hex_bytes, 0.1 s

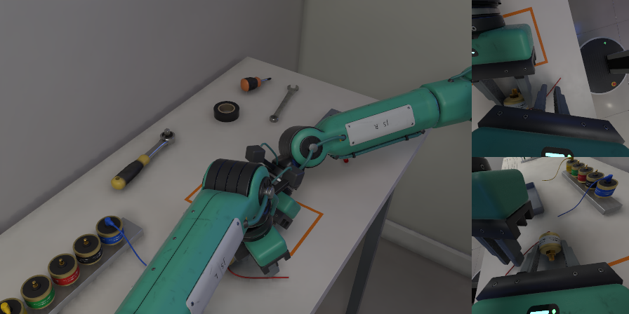R -5 649 531, -58 58 -58, -70 0 71, 44. L 51 640 485, 24 96 14, 48 1 -88, 15. Camera 674, 0 65 76, 100 0 0

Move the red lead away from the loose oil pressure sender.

800800800800800800B15800800800800800800DD1
